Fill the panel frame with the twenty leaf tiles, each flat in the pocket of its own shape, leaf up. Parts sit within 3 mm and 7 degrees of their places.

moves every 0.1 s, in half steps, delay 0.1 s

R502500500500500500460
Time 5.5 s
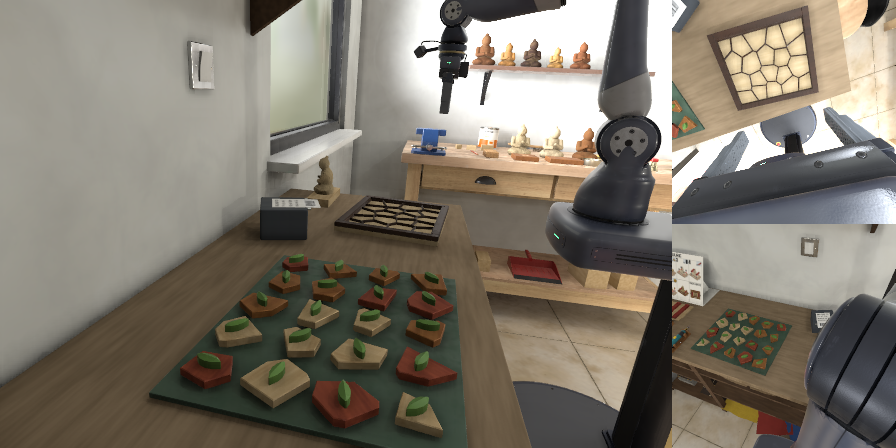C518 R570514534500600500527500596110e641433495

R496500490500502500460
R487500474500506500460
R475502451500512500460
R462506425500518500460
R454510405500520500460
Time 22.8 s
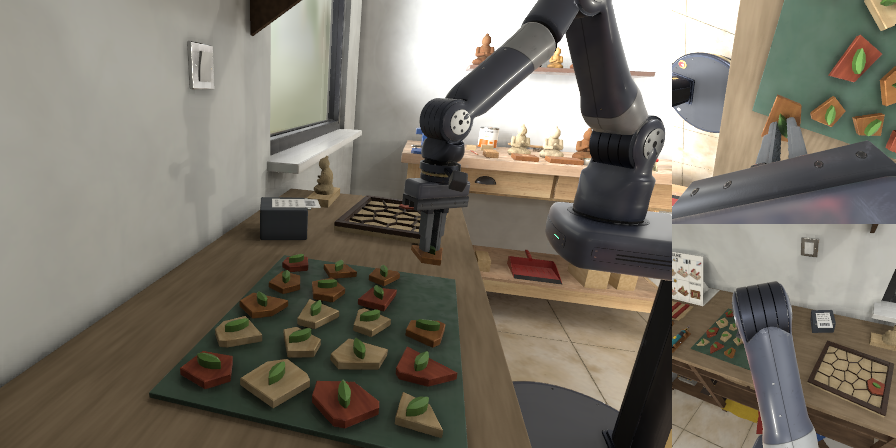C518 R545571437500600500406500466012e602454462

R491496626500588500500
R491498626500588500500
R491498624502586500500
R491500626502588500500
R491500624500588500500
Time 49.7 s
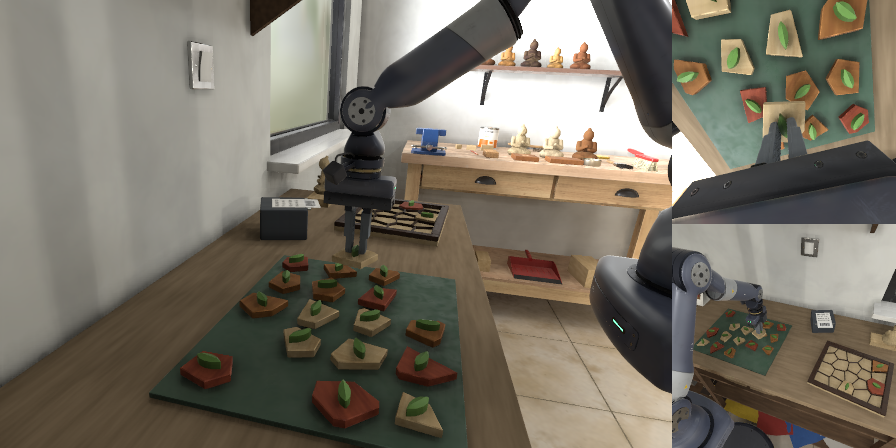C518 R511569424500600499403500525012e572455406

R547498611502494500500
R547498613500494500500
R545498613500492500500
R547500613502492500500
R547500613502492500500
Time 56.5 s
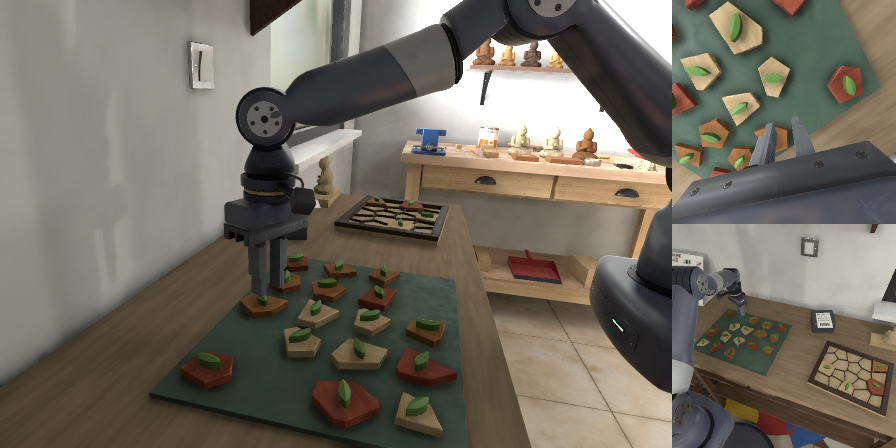C518 R476571382500600500442500418024e552477387

R454508415498480502500
R464516431498484502500
R477522453500488500500
R487522476500494500500
R496516492
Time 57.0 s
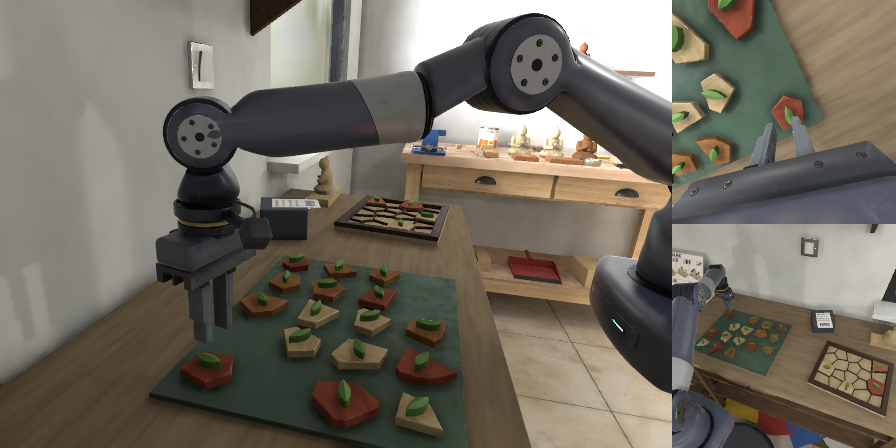C518 R464576360501600501458501409024e544499375

hold
hold
hold
hold
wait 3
R502498504
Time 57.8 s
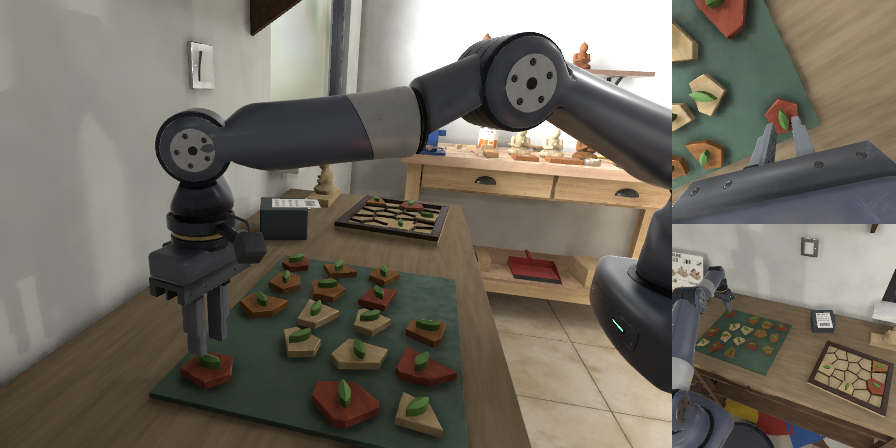C518 R463577360500600500458500409024e544499375

hold
hold
hold
R502506502
R500516504
R500522504
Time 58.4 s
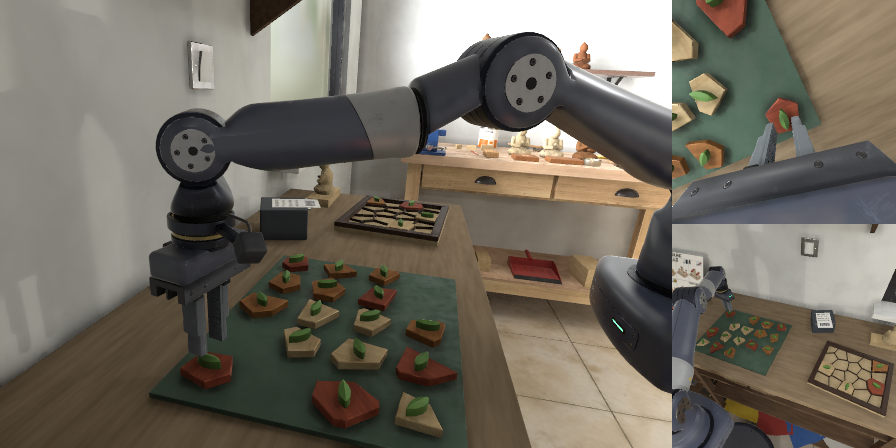C518 R463578360500600500458501409024e544500375

R500520502498498502500
R502516500
R504510502500500500500
hold
hold
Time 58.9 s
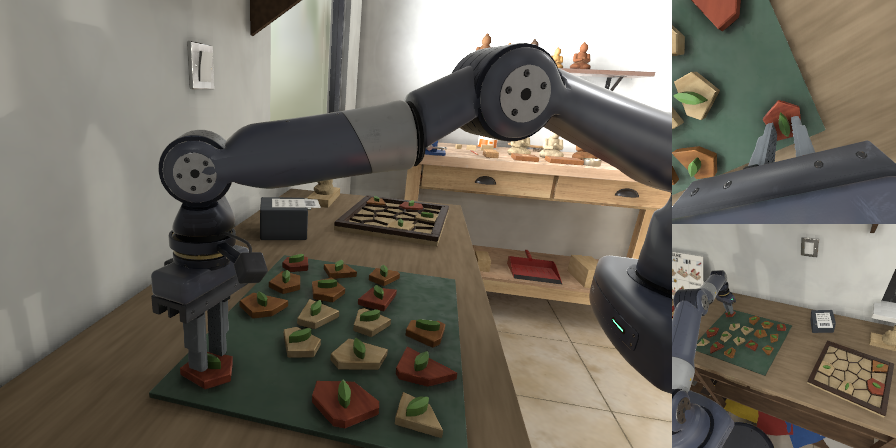C518 R463583361500600500459500409024e544502376

hold
R502498500
hold
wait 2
R502498502500500500476
hold
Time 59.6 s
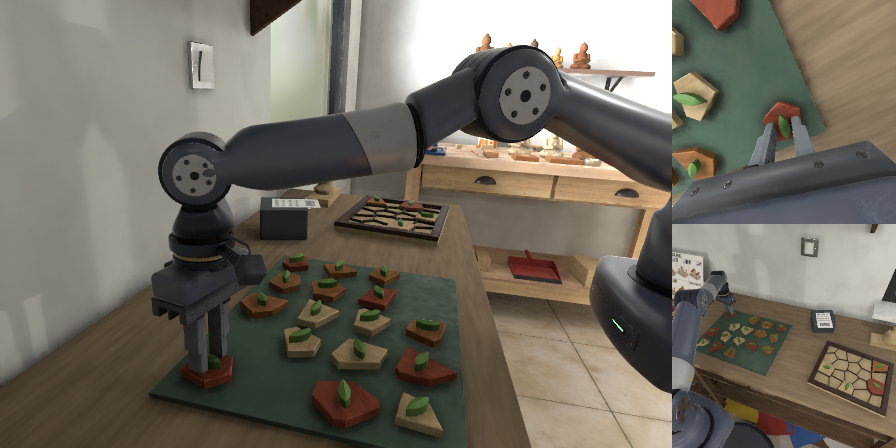C518 R463583360500600500459500409018e544502375

hold
hold
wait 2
R502490502
R502476502
R502454500
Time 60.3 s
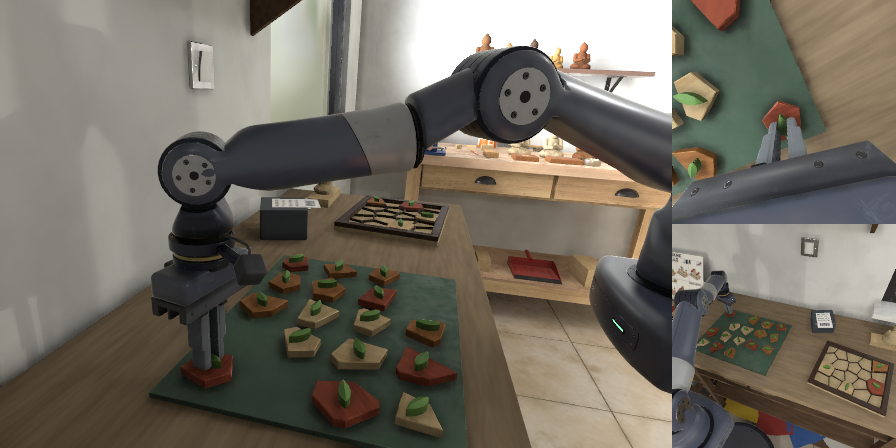C518 R463582361500600500459500409012e544501376

R502432500
R502428500
R504444502
R504468502
R502486502
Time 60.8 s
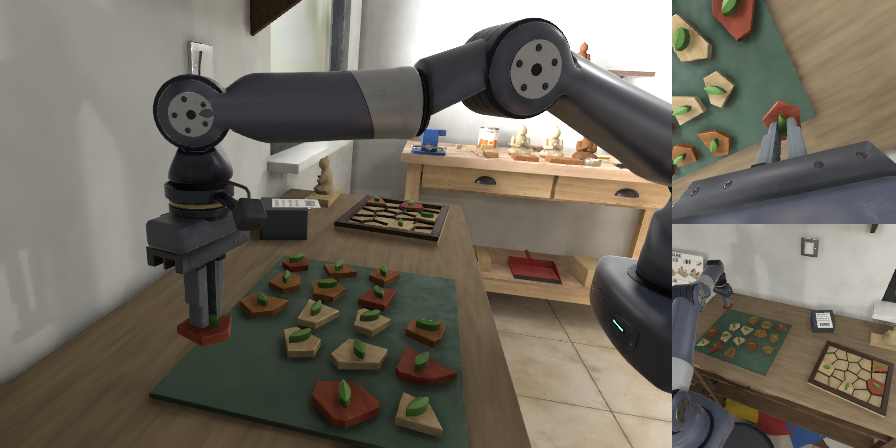C518 R463567360500600500459500409012e545495376

hold
hold
B500499500
B500491500
B501476500
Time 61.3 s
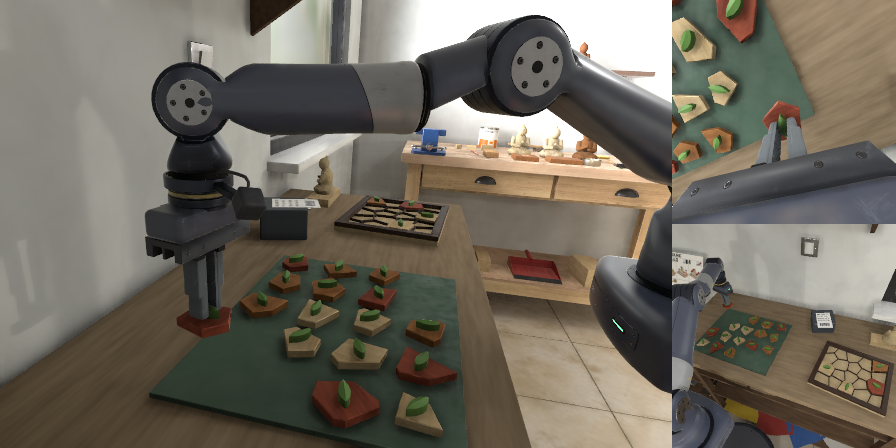C518 R463567361500600500459500409012e545495376

B502460501
B502452501
B502451500
B502459500
B502472500
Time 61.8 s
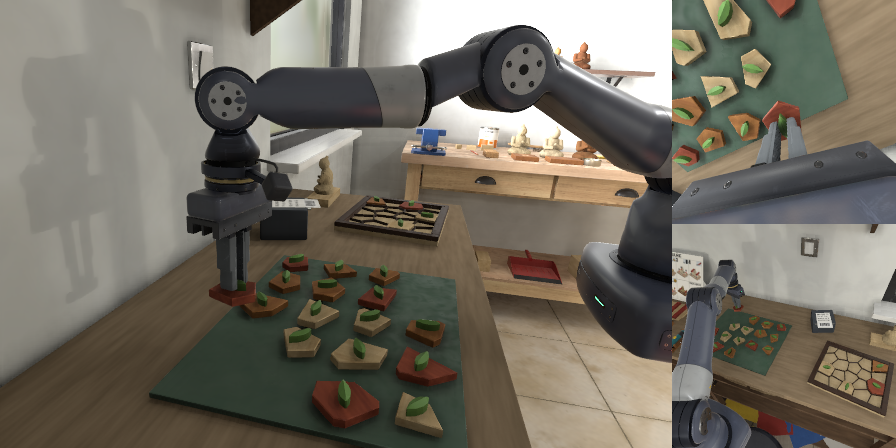C518 R468566383500600500459500409012e551495400

hold
hold
hold
hold
hold
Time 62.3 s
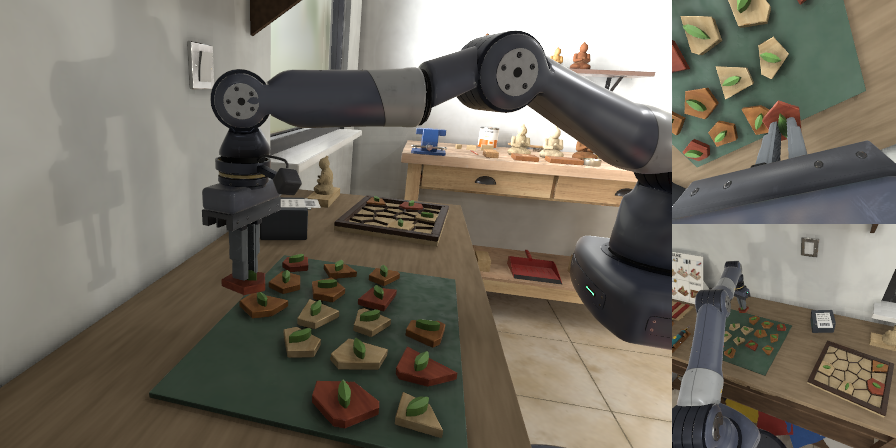C518 R469567387500600500459500409012e552495402

hold
hold
R510498520500512500500
R521498542500524500500
R536496573500542500500
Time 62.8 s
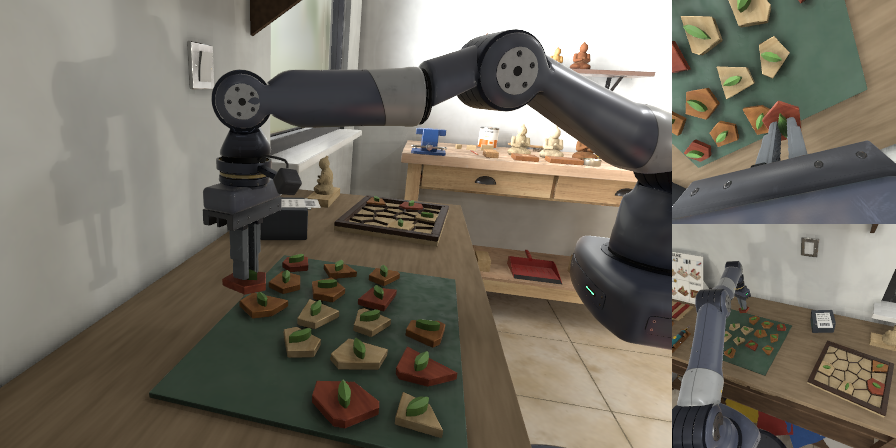C518 R470567388500600500456500410012e552494403

R546496597500560500500
R553496613500568500500
R557498617500570500500
R557498617500570500500
R557496619500572500500
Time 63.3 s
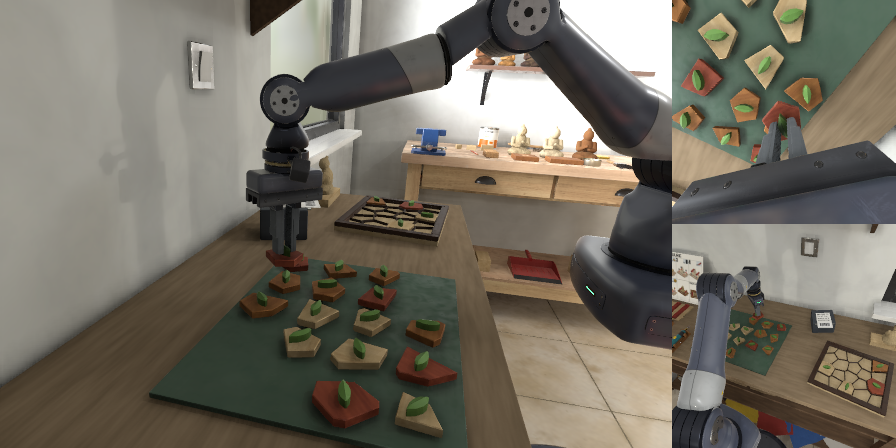C518 R483567417500600499412500452012e561472419

R557498619502572498500
R555498617502570498500
R555498617500570500500
R557496617500572500500
R557498617500572500500
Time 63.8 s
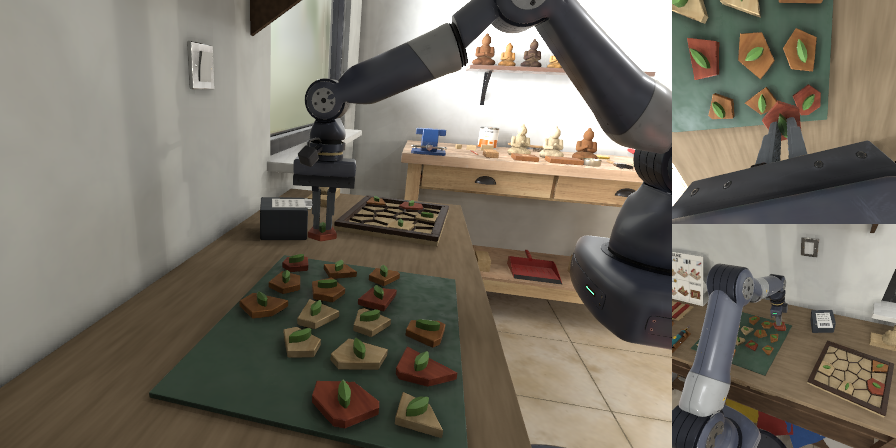C518 R498567449500600499402500518012e570464435

R555498617502570500500
R555498619502572498500
R555498615500570500500
R555498617500570500500
R555498617500572500500
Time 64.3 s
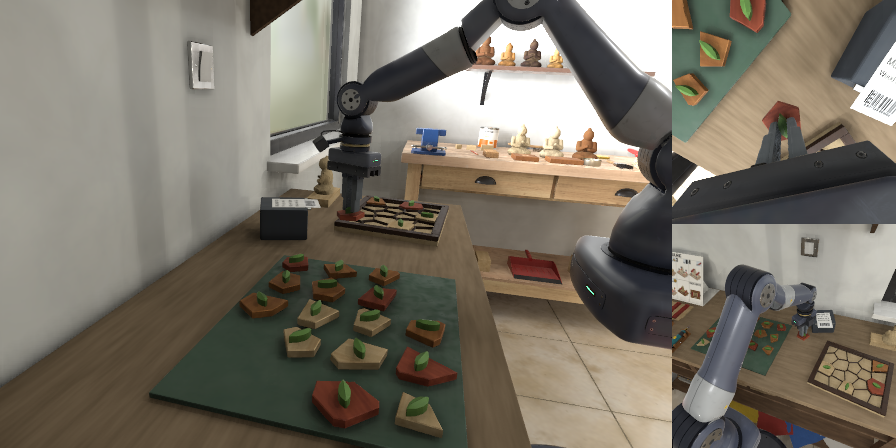C518 R511567478500600500430500571012e575462448

R555498615502570500500
R557498617502570500500
R555500615500570500500
R555500615500572500500
R553502611502568498500
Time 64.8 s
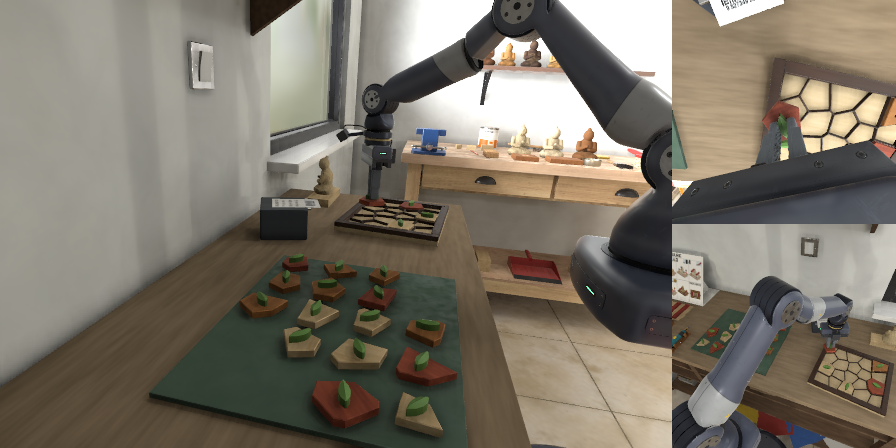C518 R527566514500600499497501600012e584467467

R548508603502564498500
R540522583500552500500
R529532559500536502500
R517532534502520500500
R508524514502510500500
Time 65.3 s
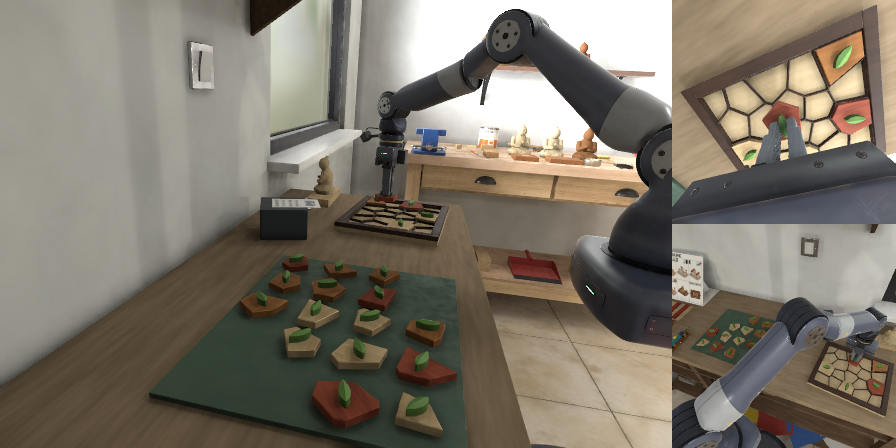C518 R537571535500600499542501591012e587476478

R502512502
hold
R502498498
R502498498
hold
hold
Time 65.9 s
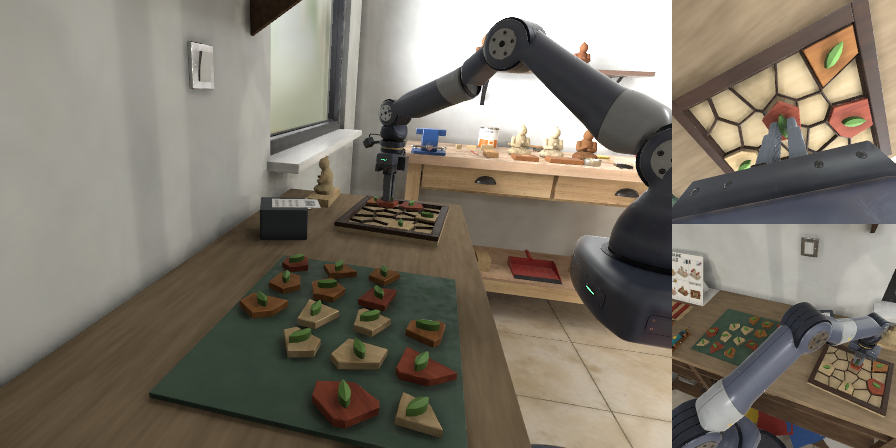C518 R538575537500600500546500589012e587478479

hold
hold
R500498496
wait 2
R502498498
hold
R502500498
R502510498
R502522498
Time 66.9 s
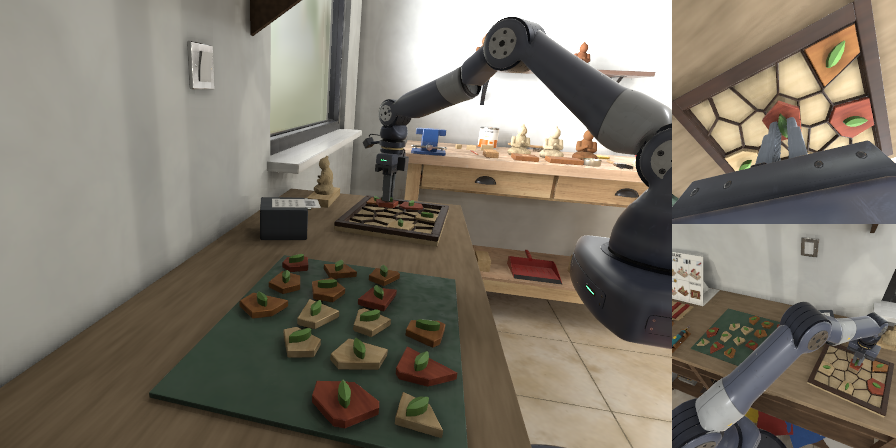C518 R538576537500600500546500589012e586478479

R502526500
R500524500
R502518500
R502512498
hold
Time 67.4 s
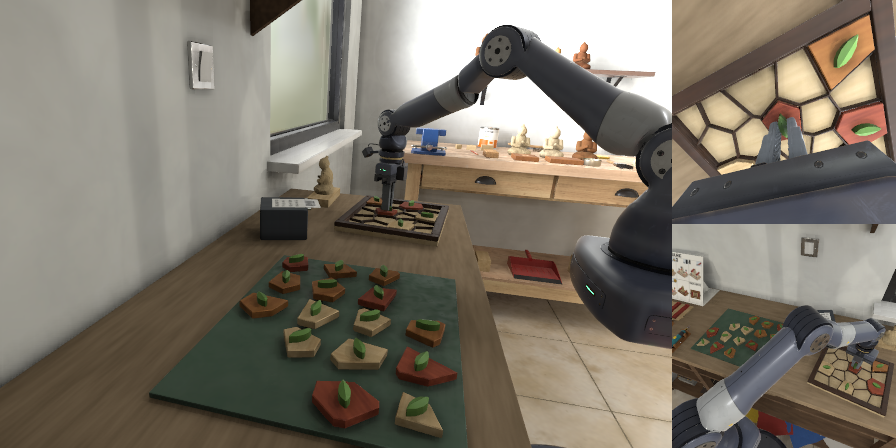C518 R538582537500600500546500589012e585481481

hold
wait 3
R502500498500500500512
hold
hold
hold
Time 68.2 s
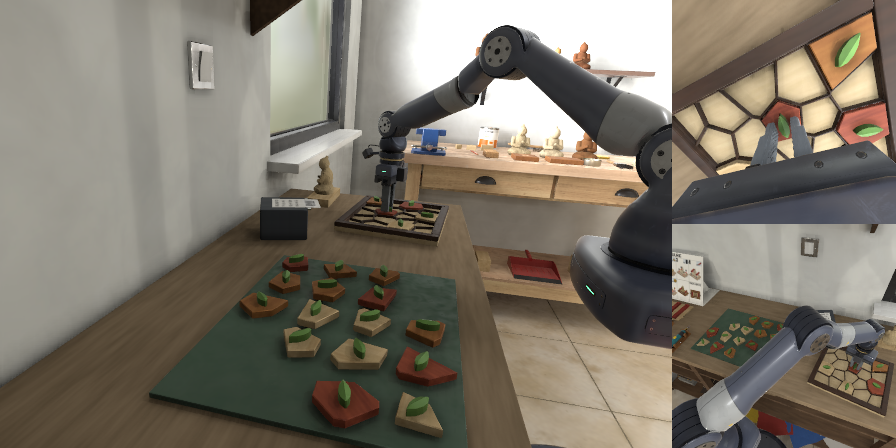C518 R538582537500600500546500589024e585481481

R500486500
R500470498
R493454476500496500500
R483448440500490500500
R472456409500486500500
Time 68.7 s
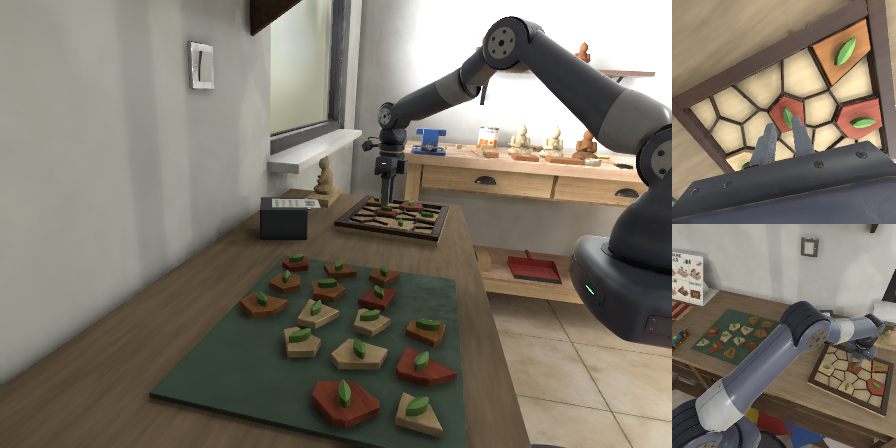C518 R537575533500600500544500590024e586478479

R465476391500482500500
R463492381500480500500
R463498379500480500500
R463498381498482500500
R463498381498480500500
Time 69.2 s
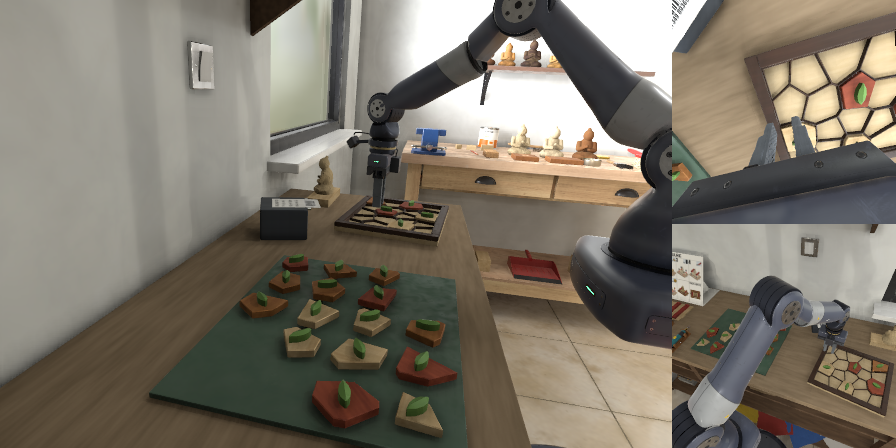C518 R527571503500600501528499596024e582465462

R463498381500480500500
R461498381500480500500
R461500379498480500500
R463498381498482500500
R463498381498482500500
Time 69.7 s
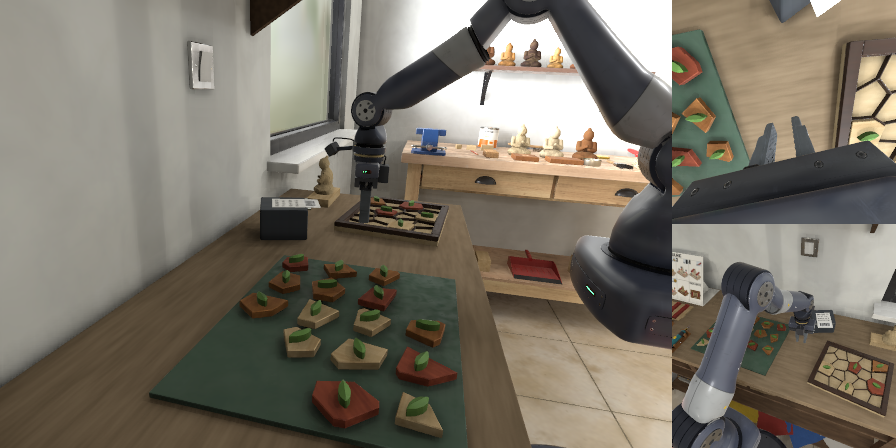C518 R515571467500600500508500600024e576459442

R463498383500480500500
R463500383500480500500
R463500383498480500500
R465500387498482502500
R465500391498482502500
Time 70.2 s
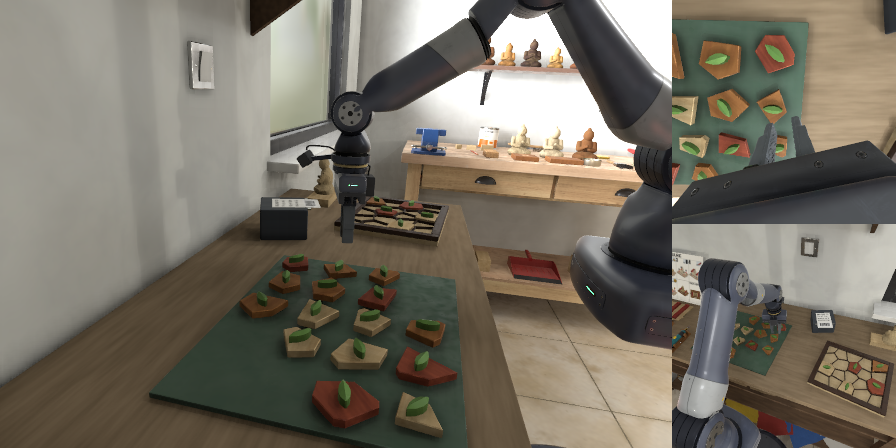C518 R505571438501600500491500600024e571460429

R470508405498484500500
R476518423500488500500
R485522448500492500500
R493522472498494500500
R498514490
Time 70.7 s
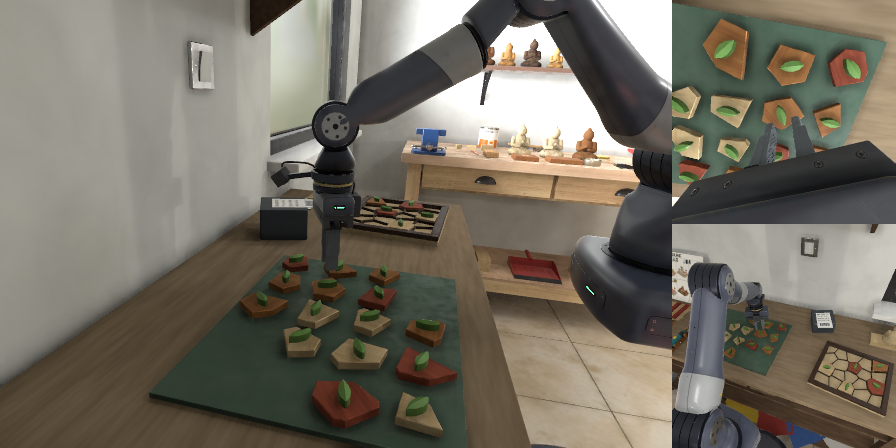C518 R498575417501600500480500598024e566465418

R502506498
R502500500500500502500
R502498502
hold
hold
hold
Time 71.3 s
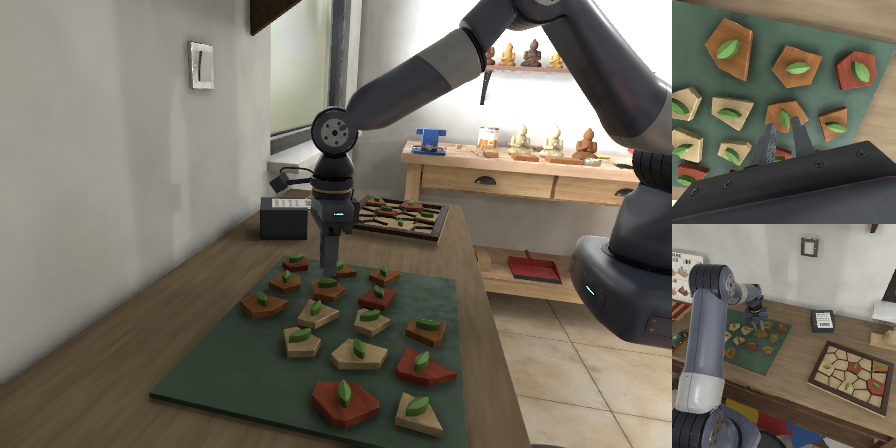C518 R498577416500600500479500598024e565466417

hold
hold
R504498502
R504498504
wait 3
R502508500
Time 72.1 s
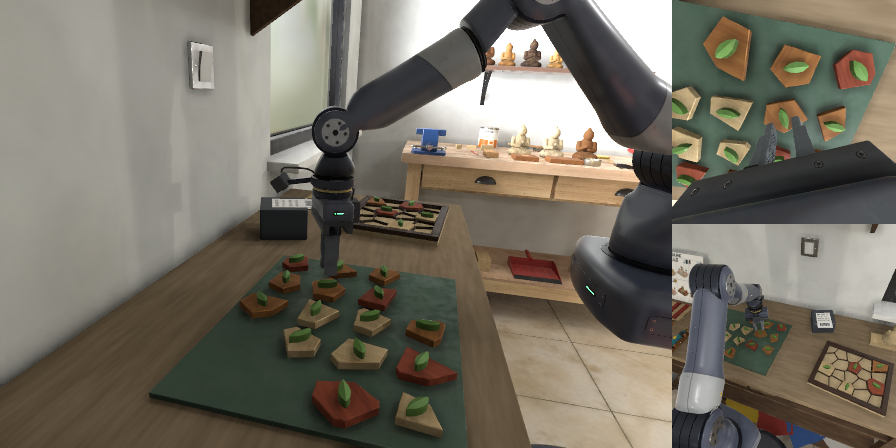C518 R498577416500600500479500598024e565466417

R502518502
R502524502
R502522502500502500500
R502518500
R502510500
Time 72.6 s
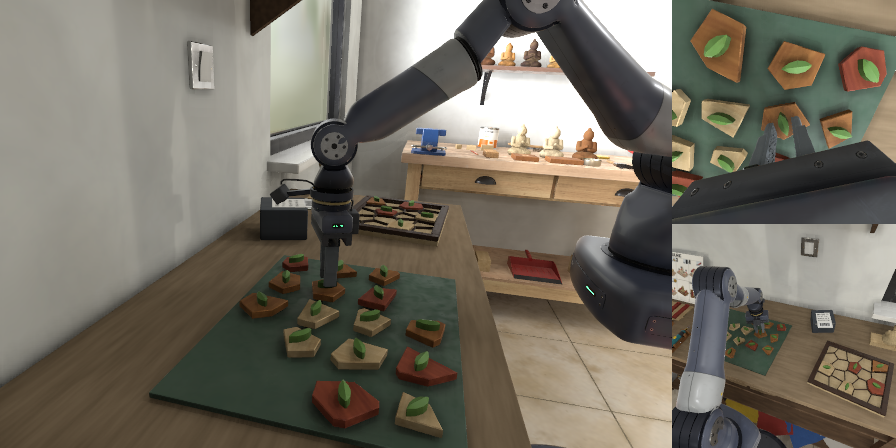C518 R498582417500600500480500598024e563469417

R502504502
R502500502
hold
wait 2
R502498500500500500476
hold
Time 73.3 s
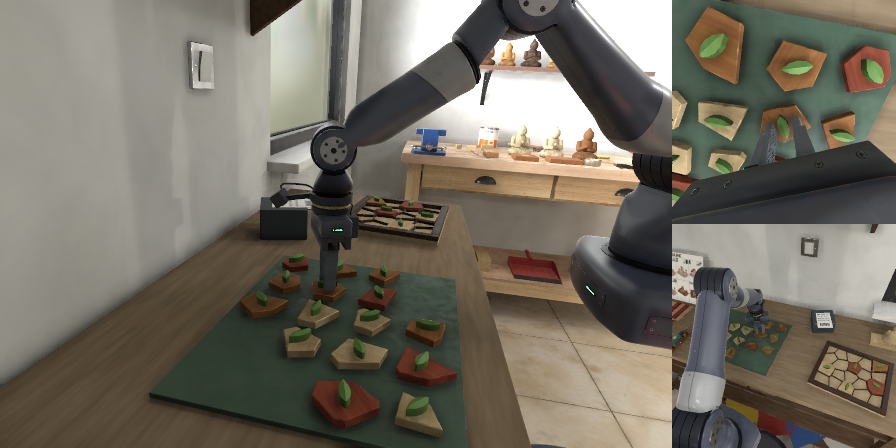C518 R498583417500600500480500598024e563470417

hold
hold
hold
hold
R502488502
R502470502
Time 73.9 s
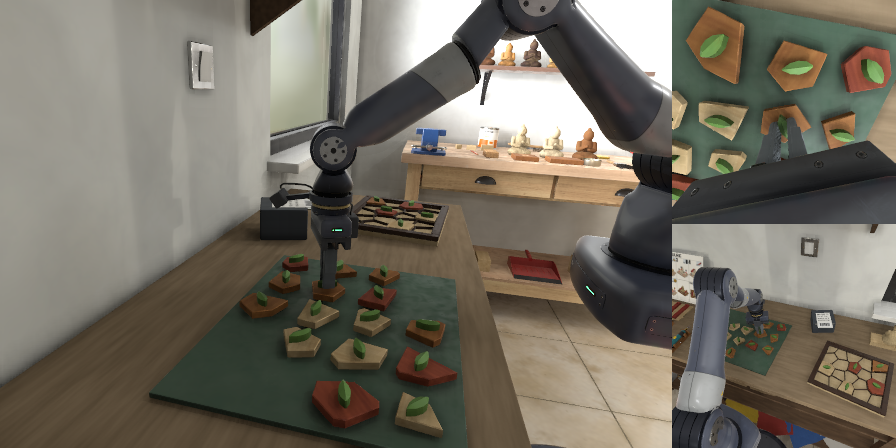C518 R498583417500600500480500598012e563470417

R508450518500512500500
R517432548500534500500
R526438579500558500500
R534462605500576500500
R539486617500584500500
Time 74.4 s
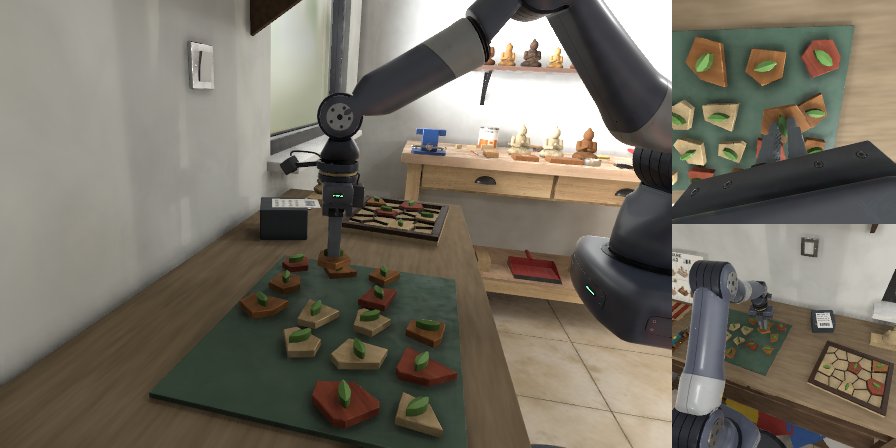C518 R501570426500600500504500600012e569462422

R541496619500588500500
R541498621502590500500
R541500621502590500500
R539498619500588500500
R539498619500588500500
